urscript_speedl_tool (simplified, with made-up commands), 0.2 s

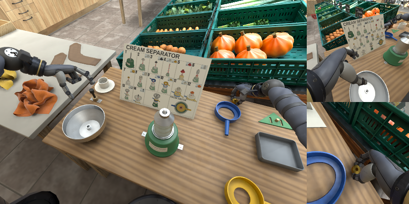R 457 610 518, 0 100 0, -14 0 99, 27, tips 15 23 125, 24 65 126, 6 65 125, -10 40 66, -22 39 60. L -291 415 414, 48 81 -33, -57 1 -82, 84, tips 15 3 124, 24 -97 125, 6 -96 125, -10 -40 66, -21 -40 59. Base. Head 9 50. Camera 1406, 0 77 64, 100 0 0

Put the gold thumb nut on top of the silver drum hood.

right: speedl(in_tool([0.000, 0.000, 0.000, 0.00, 0.00, 0.00]), a=5)
right: rq_move(223)
right: set_thumb([0.002, 0.036, -0.009])
right: set_index([-0.001, -0.013, -0.005])
right: set_middle([0.000, 0.002, -0.006])
right: set_ring([0.000, 0.000, -0.005])
right: set_little([0.000, 0.003, -0.005])
left: speedl(in_tool([0.000, 0.000, 0.000, 0.00, 0.00, 0.00]), a=5)
left: rq_move(31)
left: set_thumb([0.000, 0.000, 0.000])
left: set_index([0.000, 0.000, 0.000])
left: set_middle([0.000, 0.000, 0.000])
left: set_ring([0.000, 0.000, 0.000])
left: set_little([0.000, 0.000, 0.000])
set_base([0.000, 0.000, 0.00])
set_head([0.00, 0.00])
